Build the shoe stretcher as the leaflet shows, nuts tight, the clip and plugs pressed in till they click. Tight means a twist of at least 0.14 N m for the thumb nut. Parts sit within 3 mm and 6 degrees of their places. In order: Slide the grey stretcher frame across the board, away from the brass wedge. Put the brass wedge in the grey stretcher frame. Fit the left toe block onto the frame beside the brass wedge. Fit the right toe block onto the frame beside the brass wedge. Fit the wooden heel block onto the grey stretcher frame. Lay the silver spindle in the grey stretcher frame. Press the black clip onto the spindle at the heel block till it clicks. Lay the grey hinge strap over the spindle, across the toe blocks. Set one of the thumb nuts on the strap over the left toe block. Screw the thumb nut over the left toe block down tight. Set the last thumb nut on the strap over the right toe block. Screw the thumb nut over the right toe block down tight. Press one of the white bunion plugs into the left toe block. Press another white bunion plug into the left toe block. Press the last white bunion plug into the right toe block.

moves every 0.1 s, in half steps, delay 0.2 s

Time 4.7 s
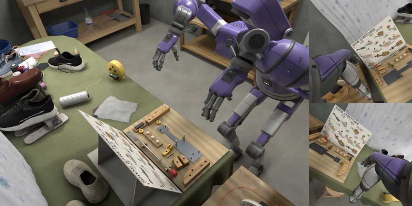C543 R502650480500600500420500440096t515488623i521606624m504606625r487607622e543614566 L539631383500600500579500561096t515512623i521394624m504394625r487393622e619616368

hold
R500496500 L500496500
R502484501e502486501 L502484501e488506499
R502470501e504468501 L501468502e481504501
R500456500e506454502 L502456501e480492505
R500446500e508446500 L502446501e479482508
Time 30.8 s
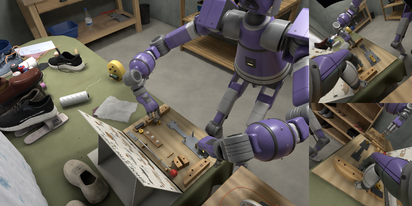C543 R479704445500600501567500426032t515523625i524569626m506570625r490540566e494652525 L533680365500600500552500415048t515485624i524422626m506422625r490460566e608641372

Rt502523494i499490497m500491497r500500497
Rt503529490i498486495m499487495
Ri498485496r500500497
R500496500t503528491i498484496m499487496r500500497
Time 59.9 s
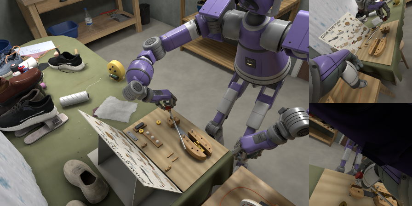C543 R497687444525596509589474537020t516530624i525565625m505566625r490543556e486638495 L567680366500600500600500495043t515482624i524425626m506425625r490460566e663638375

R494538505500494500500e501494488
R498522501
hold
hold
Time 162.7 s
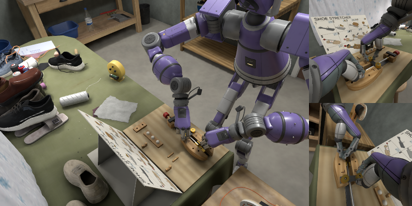C543 R515698408499600498486498401013t515532624i524560626m506559625r490542556e485637501 L536697398472587541593514534000t515458624i522449626m504450625r489455618e647665385

R501500498498624501500t503513496i499492497m500493497r500501500
R502500499499584502500t501505499i500497499m500498499
R502498501499532502500t501500500i500501500m500501500r500499500
R500498500499468502500t501499500i499502500m500501500r500499500
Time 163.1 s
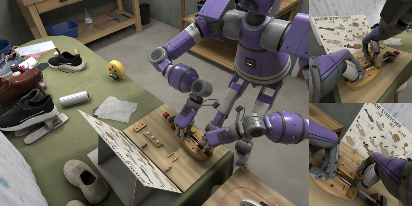C543 R515698408497600498417496444013t514531624i524560625m506559625r490543556e493650488 L536697398472587541593514534000t515458624i522449626m504450625r489455618e647665385

R500498500501416502500t501498500i499502500m500501500e459456563
R500498500502390501500t500498500i500502500m500502500
R500498500502386501500t500496500i500505500m500506500r500500502
R502500501501388498500i500504500m500507499r500499505e469438556
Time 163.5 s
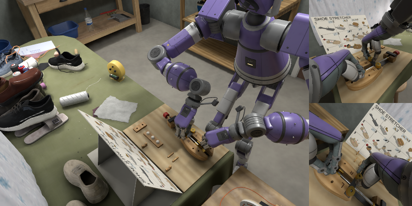C543 R515697408496600498437496422018t515529624i524563626m506561626r490542556e492649490 L536697398472587541593514534000t515458624i522449626m504450625r489455618e647665385

R500500500501396498500t500499500m500504500r500499505e473428528
R496498499501408498500m500501500r500499506
R496498499499420498500r500499505
R496498499499428498500r500499504
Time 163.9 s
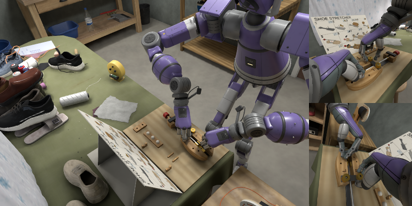C543 R515697408499600498508498400026t515526624i524567626m506567625r490541560e485636501 L536697398472587541593514534000t515458624i522449626m504450625r489454618e647665385

R497500497500428500500r500500503
R497500497500424500500e504498464
R501500498501422498500
R501498498500414500500 Lt500497499
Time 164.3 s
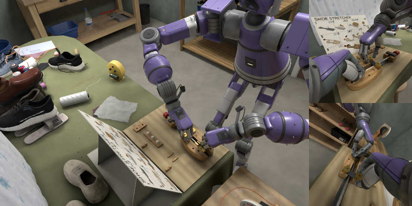C543 R515697408500600497557498418025t515527624i524567626m506567625r490540566e483629498 L536697398472587541593514534000t515458624i522449626m504450625r489455618e647665385

R501500498502400501500e524516417
R501500496502388501500
R501500496502386501500
R501502498502384501500e556500387
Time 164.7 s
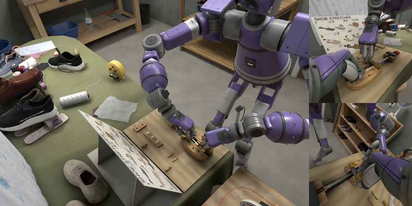C543 R514697408502600499595498468025t515527624i524567626m506567625r490540566e486632486 L536697398472587541593514534000t514458624i522449626m504450625r489455618e647665385

R499500498502386501500
R499500498502414501500
R501500498501458502500
R498502501
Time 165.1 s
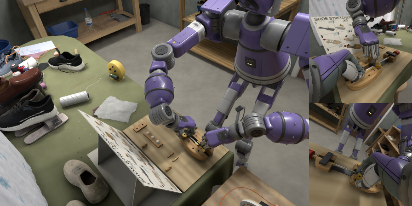C543 R515697408503600501589497546025t515527624i524567626m506567625r490540566e497632464 L536697398472587541593514534000t514458624i522449626m504450625r489455618e647665385

R498502499501498502500
R498502499 Lt501497499
hold
R498500499500472500500e514490479
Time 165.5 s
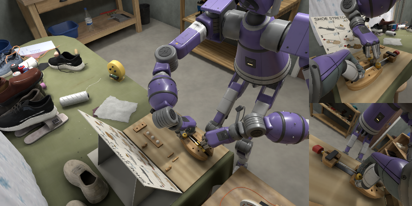C543 R515697408502600502583497555025t515527624i524567626m506567625r490540566e500632460 L536697398472587541593514534000t514458624i522449626m504450625r489455618e647665385

R500502500500430500500
R501500496502428501500
R501500498502460501500
R498500499
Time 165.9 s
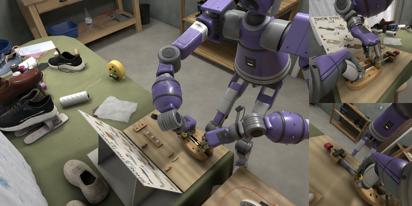C543 R515697408502600502563497577025t515527624i524567626m506567625r490540566e503631455 L536697398472587541593514534000t515458624i522449626m504450625r489455618e647665385

hold
Rt500501500i500499500m500499500
R501502498500500500500t500505500i500494500m500495500
R502504499
Rt500505500i500494500m500495500
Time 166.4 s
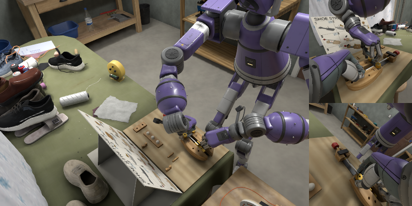C543 R515697408501600503556497583025t515527624i524567626m506567625r490540566e506631452 L536697398472587541593514534000t515458624i522449626m504450625r489455618e647665385

Rt500499500i500494500m500495500
R500502500501500498500i500499500m500495500
Rt500507498i499497498m500498498r500500499
R498502499500532500500t501515496i499495497m500496497r500500497
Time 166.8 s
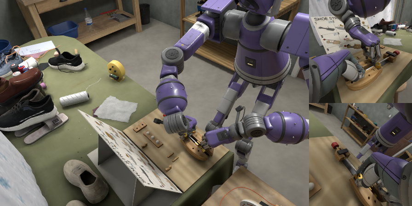C543 R515697408501600503555497583016t515529625i524560626m506561626r490540566e506631452 L536697398472587541593514534000t515458624i522449626m504450625r489455618e647665385

R498502499500580500500t501519494i499492497m500495496e457504546
R500502500498612499500t501514496i499494498m500495498r500500497
R500500500498626499500t503514496i498494498m500495498r500500497
R500500500498628499500t504515496i498493498m500494498e431506615
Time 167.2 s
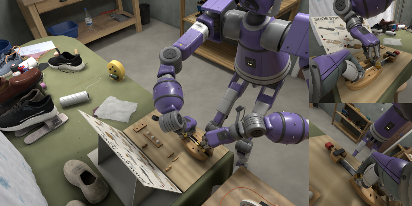C543 R515697408502600502574497567013t514532624i524560625m506560625r490540564e503632456 L536697398472587541593514534000t515458624i522449626m504450625r489455618e647665385

R500500500501626498500t504517494i498492497m500493497r500500497
R500500500499618498500t504518494i498491497
R500500500499610498500m499492497r500501497e465482598
R500500500498600499500r500501497e474460569
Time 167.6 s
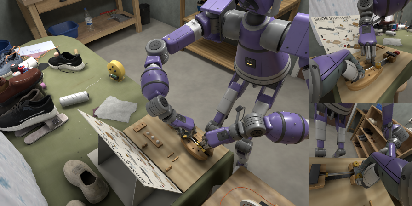C543 R515697408502600500599498484013t514532624i524560625m506560625r490540561e489633479 L536697398472587541593514534000t515458624i522449626m504450625r489455618e647665385

R501500498498588499500
R501500498498576499500
R502500499499568498500m500493497r500501499e495490526
R504500499501568498500e501532532
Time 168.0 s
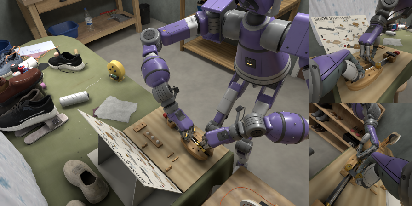C543 R515698408501600497559498419012t514532624i524560625m506560625r490541557e483625496 L536697398472587541593514534000t515458624i522449626m504450625r489455618e647665385

R502500499501576498500e511570534
R501500498500584500500
R501500498500592500500
R501500498500608500500
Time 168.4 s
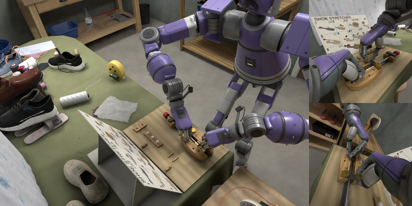C543 R515698408500600497513497401012t513533624i524559625m506560625r490542556e484635501 L536697398472587541593514534000t515458624i522449626m504450625r489455618e647665385

R499500498498620499500
R499500496499628502500e545564411
R499498498499612502500t503511497i499494498m500495498
R501498498501570502500t500502500i500499500m500499500
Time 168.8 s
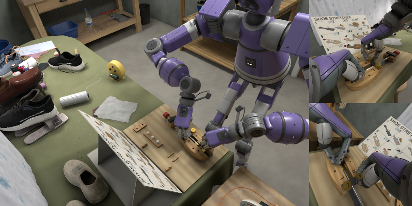C543 R515698408499600497450497413012t513532624i524560625m506560625r490542556e488645496 L536697398472587541593514534000t515458624i522449626m504450625r489455618e647665385

R500498500502514501500t500499500i500501500m500501500
R500498500502452501500t500499500i500502500m500502500e475474534
R499498502502408501500t501498500i500502500
R499498502502388501500t500498500i500503500m500502500
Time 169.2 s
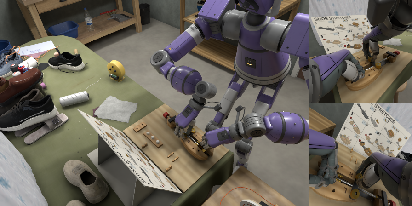C543 R515697408497600497417496445016t513531624i524561625m505562626r490542556e493650487 L536697398472587541593514534000t515458624i522449626m504450625r489455618e647665385

R498500501502390501500t500497500i500503500m500503500e465442569
R498502501500396500500t500499500
R498502501501402498500t501499500i500502500r500499503e475430520
R496502501501412498500i500502500r500499505
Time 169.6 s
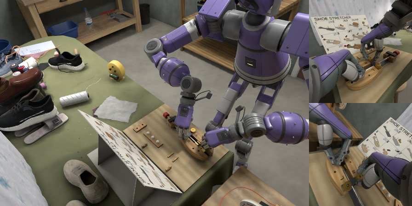C543 R515697408498600497469497405021t513528624i524564625m505564625r490542556e487642498 L536697398472587541593514534000t515458624i522449626m504450625r489455618e647665385

R494498498501424498500m501501500r500498506
R494500498501430498500r500499506
R495500496500428500500t501499500r500499505
R497500497500424500500e510524467
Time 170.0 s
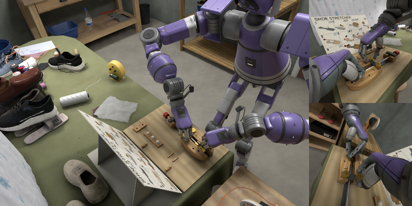C543 R515697409500600497531497405023t514528624i524566625m506566625r490541561e483629500 L536697398472587541593514534000t515458624i522449626m504450625r489455618e647665385

R501500498501422498500e518546461 Lt501496499
R502502499501410498500
R501502498500396500500
R501500496500390500500 Lt501497499
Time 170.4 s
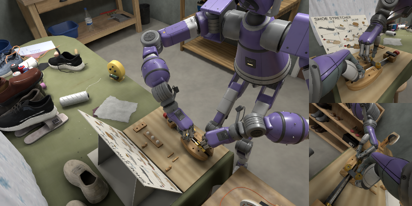C543 R515697408502600498574497433025t515527624i524566625m506567625r490540566e485632494 L536697398472587541593514534000t515458624i522449626m504450625r489455618e647665385

R501500498500386500500e544494386
R501500498501384502500
R499500498501386502500t500502500i500499500m500498500e560476393
R499502498501386502500t500505500i500495500m500495500
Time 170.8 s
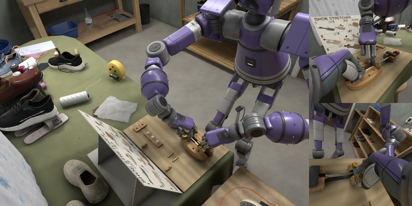C543 R515697408504600500600496503025t515527624i524566625m506567625r490540566e492636474 L536697398472587541593514534000t515458624i522449626m504450625r489455618e647665385

R497500497501388502500t500505500m500495500
R498502499501422504500t500502500i500495500m500494500
R500504500501464504500t500499500i500495500m500494500
Ri500499500m500494500
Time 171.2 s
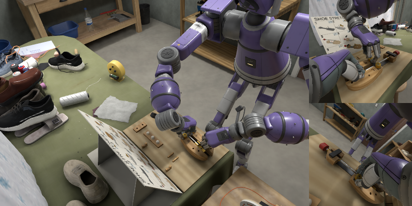C543 R515697408504600502568496573018t515529625i524562625m506563626r490540566e504632455 L536697398472587541593514534000t515458624i522449626m504450625r489455618e647665385

R498504499499502502500t500504499i499499499m500499499
R496504499499540502500t501513497i499497499m500497498r500500499e480498517
R496502499500588500500t501519495i499493498m499494497r500500497
R496502501500616500500t502520494i499491497m499491496
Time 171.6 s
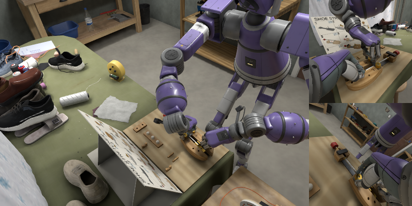C543 R515697408502600503556497583016t515528625i524560625m507558626r490540566e506632453 L536697398472587541593514534000t515458624i522449626m504450625r489455618e647665385

R498502501500626500500i498490497r500500497e429514606
R498502501500628500500t504519494m500490496r500500497
R498502501499630498500e442502629
R499500502499620498500r500500497
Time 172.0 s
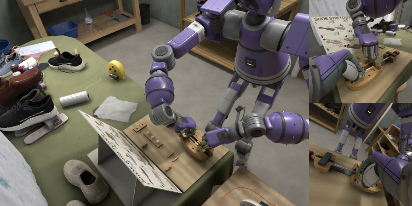C543 R515697408502600501596498526013t514531624i524560625m506559625r490540563e495634467 L536697398472587541593514534000t515458624i522449626m504450625r489455618e647665385

R499500502499612498500e466482601
R499502502500602500500r500501497
R499502502498588499500e481462551
R501502502498578499500e488476540
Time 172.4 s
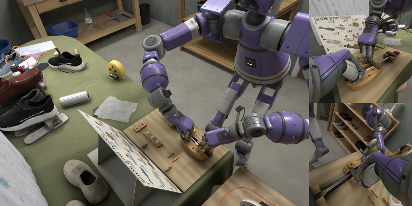C543 R515697408502600499583498444013t514531624i523560626m507559626r490540559e486633490 L536697398472587541593514534000t515458624i522449626m504450625r489455618e647665385

R503502503499572498500r500501499e498510537
R503502503501574498500e507544533
R503502503500582500500
R504502501500586500500t504519494m499490495r500501499
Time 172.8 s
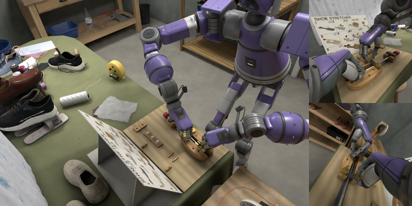C543 R515697408501600497540497408013t515531624i523560626m507559626r490541557e483629499 L536697398472587541593514534000t515458624i522449626m504450625r489455618e647665385

R502502499498598499500
R502500499498616501500e530564453
R503500497498626501500
R503500497498626501500t503516495i499491497m499492496e551562404
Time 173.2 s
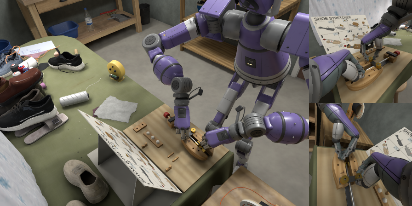C543 R515697408499600498480498402013t515531624i523560626m507558625r490543556e486640500 L536697398472587541593514534000t515458624i522449626m504450625r489455618e647665385

R503498497499594502500t501507498i500497499m500497499
R503498497499546502500t501500500i500501500m500501500
R502498499499480502500t501499500i500502500
R502498499500424500500t501499500i499502500m500501500e464464558
